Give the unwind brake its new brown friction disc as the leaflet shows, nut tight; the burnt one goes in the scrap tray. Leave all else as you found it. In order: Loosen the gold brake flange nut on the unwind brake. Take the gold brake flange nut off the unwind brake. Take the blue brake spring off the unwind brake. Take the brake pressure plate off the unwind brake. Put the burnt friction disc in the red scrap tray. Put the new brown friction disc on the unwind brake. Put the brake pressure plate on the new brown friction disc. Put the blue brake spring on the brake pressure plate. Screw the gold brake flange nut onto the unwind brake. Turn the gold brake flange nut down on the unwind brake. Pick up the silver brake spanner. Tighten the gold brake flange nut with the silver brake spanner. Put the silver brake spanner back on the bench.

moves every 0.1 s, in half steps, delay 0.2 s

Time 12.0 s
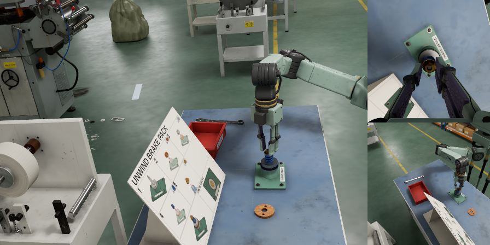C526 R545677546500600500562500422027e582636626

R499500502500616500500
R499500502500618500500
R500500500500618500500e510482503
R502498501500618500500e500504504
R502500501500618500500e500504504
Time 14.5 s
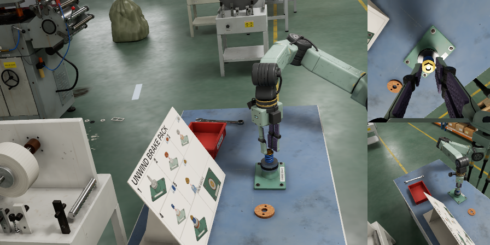C526 R546677546500600500588500547027e587626626

hold
hold
hold
hold
hold
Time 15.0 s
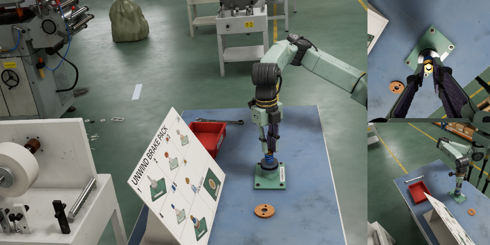C526 R546677546500600500589500546017e587626626

R502500501500494500493
R502500501500464500500
R502500501500430500500
R502500501500404500500
R502500501500392500500e481544502
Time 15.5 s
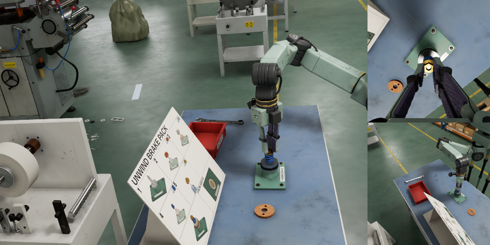C526 R546677546500600500580500560017e585629626

R501500503500384500500
R501500503500384500500e493518501
R501500503500382500500
R501500503500382500500e504494502
R501500503500380500500
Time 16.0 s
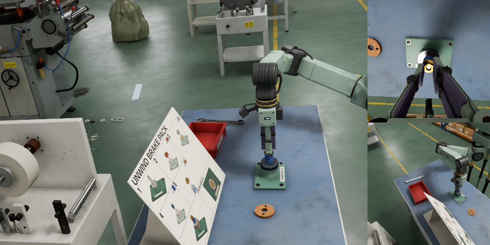C526 R546677546500600500495500600017e582636626

R501500503502384501500e504490500
R500500504502382501500
R500500504500384500500e502498501
R500500504500384500500e502498501
R500500504502382501500e503492499
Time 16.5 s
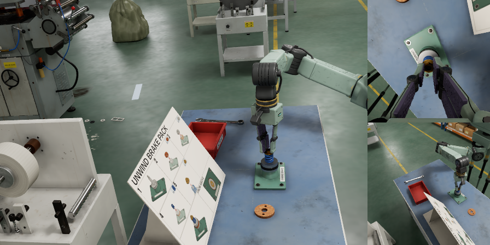C526 R546677546500600500411500545017e582636626

R500500504502382501500e502498501
R498500504502382501500e503494499
R498500504502382501500e500500500
R498500504502382501500e496506498
R498500504502382501500e500498500
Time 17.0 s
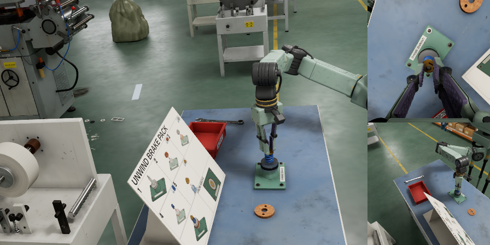C526 R546677546500600499417500445017e583636626

R499500502502384501500e499498497
R499500502502382501500e501494498
R499500502500382500500e496506498
R499500502500382500500e501496498
R499500502502386501500e498502499
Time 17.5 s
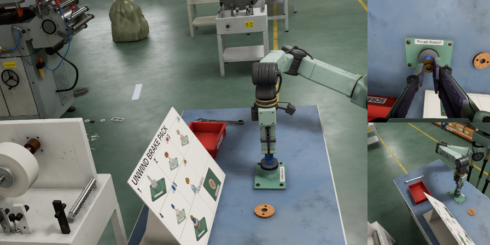C526 R546676546500600500506500400017e582636626

R499500502502394501500
R499500502500410500500
R499500502500446500500
hold
hold
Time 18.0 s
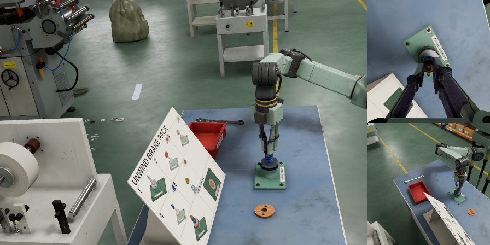C526 R546676546500600499582500443017e580640626

hold
R499500502502500501510
hold
hold
hold
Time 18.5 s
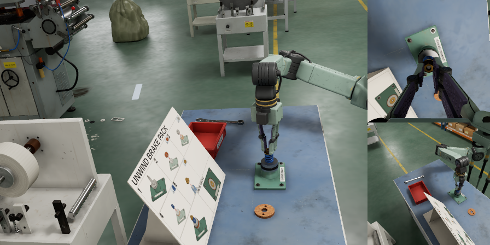C526 R546676546500600500585500447020e580640626

R500500500500520500500
R500500500500554500500
R500500500500584500500
R500500500498602499500
R499500502498610499500e521456501
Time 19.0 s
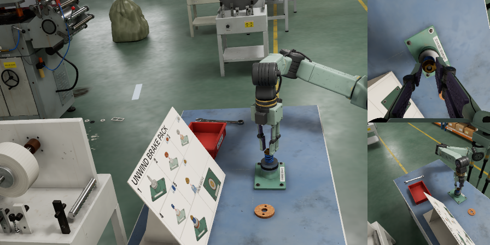C526 R545676546500600500568500427027e582637626

R499498502500616500500
R499498502500618500500
R500500500500618500500e508486502
R500500500500614500500e504494502
R500500500500614500500e499504502
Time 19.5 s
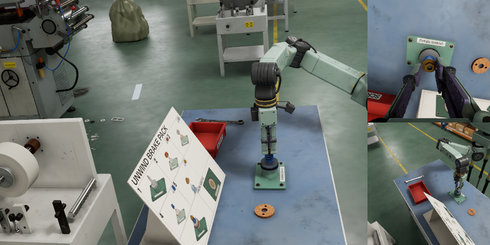C526 R545676546500600500474500403027e586627626

R502500501500616500500e505494503
R502500501500618500500e501504503
R502500501500616500500e499504502
R500500500500616500500e497506501
R500500500500618500500e502498501
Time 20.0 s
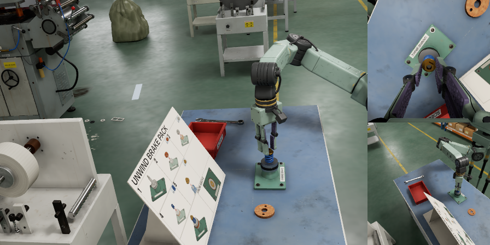C526 R546676546500600500404500473027e586627626

R502500501500618500500e502498501
R503500499500616500500e497506501
R501500498500614500500e500500500
R501500498500616500500e498502499
R500500500500616500500e503494499
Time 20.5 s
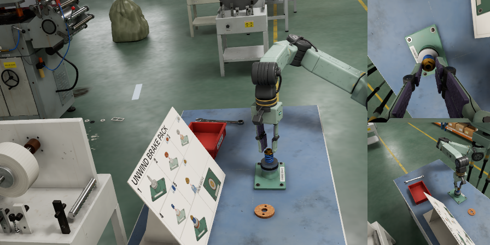C526 R546676546500600500429500570027e586628626

R501500498500618500500e498500499
R500500500500618500500e501498498
R501500498500616500500e496506498
R500500500500618500500e501496498
R498500499500610500500e496504498
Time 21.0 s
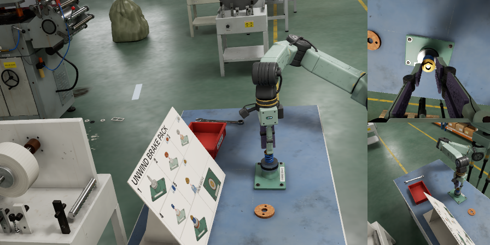C526 R546676546500600500525500597027e586627626

R498500499500598500500e501496498
R498502499500574500500
R500500500500534500500
hold
R500500500500500500500
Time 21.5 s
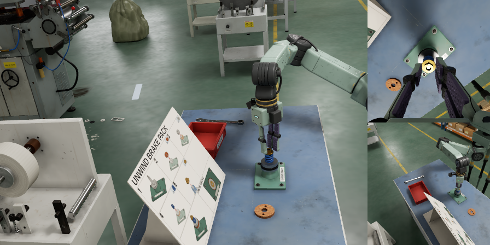C526 R546677546500600500588500547027e587626626

R500500500500500500484
hold
hold
hold
hold
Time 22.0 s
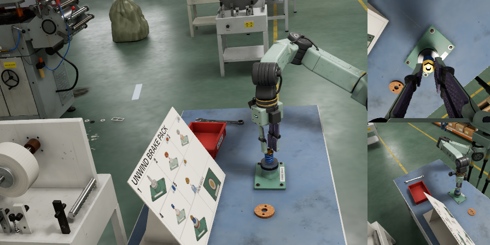C526 R546676546500600500589500546017e587626626

hold
R500500500501500498493
hold
R502500501500482500500
R502500501500448500500
